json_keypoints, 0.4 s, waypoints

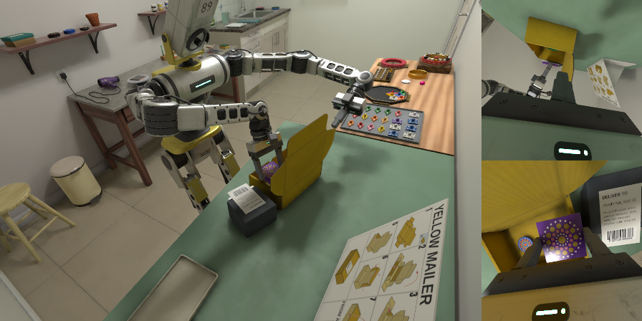R 467 -41 113, 33 -7 -94, -19 -98 1, 78. L 528 265 165, -4 -87 -50, 100 -5 0, 0. Base. Camera 875 -536 672, -59 52 -62, 72 69 -10
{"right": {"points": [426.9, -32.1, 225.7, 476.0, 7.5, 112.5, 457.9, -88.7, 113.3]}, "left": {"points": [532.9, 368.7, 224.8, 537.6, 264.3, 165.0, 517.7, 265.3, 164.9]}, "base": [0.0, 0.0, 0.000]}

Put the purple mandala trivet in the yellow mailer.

{"right": {"points": [430.5, 7.8, 166.0, 478.9, 43.4, 53.2, 462.8, -43.1, 53.3]}, "left": {"points": [532.6, 368.7, 224.6, 537.4, 264.3, 164.9, 517.4, 265.3, 164.9]}, "base": [-0.4, -0.1, 0.000]}
